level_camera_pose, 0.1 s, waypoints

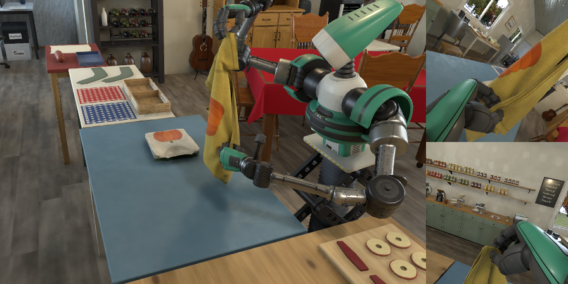R 53 232 1190, -21 77 -60, -82 -47 -33, 0, tips 18 44 121, 21 59 125, 4 57 125, -13 52 122, -28 55 109. L 96 592 1127, 14 17 98, 99 0 -14, 0, tips 16 -44 122, 21 -59 125, 4 -58 125, -12 -54 122, -27 -56 109. Base. Camera 1596, 2 46 89, 100 -4 0
R513558548479577440418453467000t500500500i500500500m500500500r500500500l500500500 L524648532514517598599500486000t500500500i500500500m500500500r500500500l500500500 B500500500

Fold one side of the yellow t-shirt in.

R513558548480578440418453467000t500511495i499489496m500496498r500501500l500501500 L524648532513517598599500487000t501489495i499510497m500505498r500499500l500499500 B500500499
